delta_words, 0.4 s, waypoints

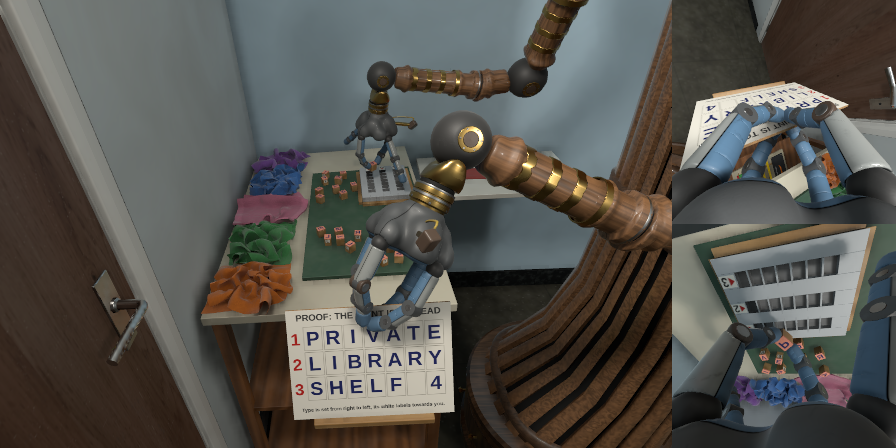R 71 600 1250, -11 99 12, -80 -2 -60, 19, tips 0 -19 179, 139 0 164, 0 19 179, -139 0 164. L 12 456 433, -50 76 -41, -61 -65 -46, 4, tips 0 11 175, 11 0 175, -1 -12 176, -11 -1 175. Base. Camera 1484, -5 55 83, 100 8 0

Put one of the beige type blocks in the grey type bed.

R left 7 down 13 away 54 tipnear 2 cw 33 tipleft 6 close 15t500502499i502500499m500497498r498500499 L right 0 tipaway 0 close 4t497477483i467484472m509536469r535510470 B500500500
